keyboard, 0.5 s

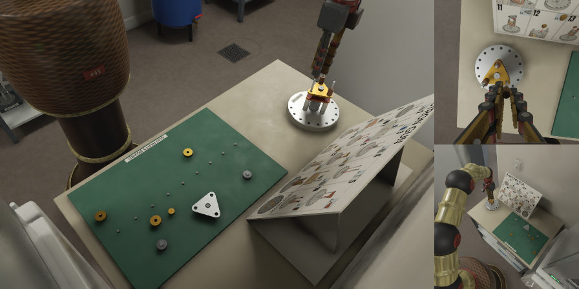R 269 492 652, 0 100 0, -60 0 -80, 10. Base. Camera 666, 2 78 63, 100 -2 0

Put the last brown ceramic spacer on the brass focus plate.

> f10 s1 x10
